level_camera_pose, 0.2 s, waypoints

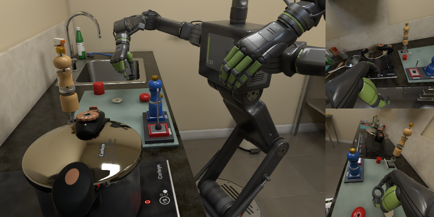R -138 337 1006, 34 93 -12, -39 2 -92, 19, tips 15 23 124, 15 71 126, 7 44 64, -10 41 57, -22 41 52. L 180 188 561, -17 93 34, 89 1 45, 70, tips 15 -4 124, 21 -89 125, 4 -89 125, -13 -90 122, -27 -92 108. Base. Camera 487, 0 44 90, 100 0 0
R465584501534593488461502408019t500500500i500500500m500500500r500500500l500500500 L545547390483593534589501545070t500500500i500500500m500500500r500500500l500500500 B500500500

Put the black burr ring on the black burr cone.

R469578490535593491469502405004t501510498i501490498m500501499l500501499 L545547390483593534589501545071
